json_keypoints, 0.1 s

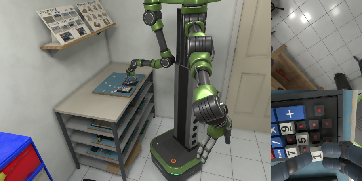R 221 -463 50, 0 0 -100, -64 77 0, 12, tips 0 -15 129, 12 15 130, -12 14 130. L 468 760 334, 0 -1 -100, -100 0 0, 126, tips 0 75 145, 12 -74 147, -12 -74 147. Base. Camera 931 1069 906, -38 -78 -49, -87 48 -10
{"right": {"points": [221.0, -462.5, 170.2, 231.2, -474.8, 50.2, 210.6, -450.3, 50.2], "thumb": [0.0, -14.5, 128.5], "index": [11.5, 14.6, 130.3], "middle": [-11.5, 14.5, 130.3]}, "left": {"points": [468.6, 760.8, 454.0, 395.0, 760.1, 334.4, 541.1, 760.3, 333.7], "thumb": [0.0, 75.2, 145.4], "index": [11.5, -74.1, 146.5], "middle": [-11.5, -74.1, 146.5]}, "base": [0.0, 0.0, 0.000]}

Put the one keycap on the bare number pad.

{"right": {"points": [221.2, -462.1, 160.1, 227.6, -469.8, 40.1, 214.7, -454.5, 40.1], "thumb": [0.0, -12.5, 127.6], "index": [11.5, 13.0, 129.8], "middle": [-11.5, 12.7, 129.7]}, "left": {"points": [468.7, 761.0, 454.0, 395.1, 760.2, 334.4, 541.2, 760.3, 333.6]}, "base": [0.0, -0.1, 0.000]}
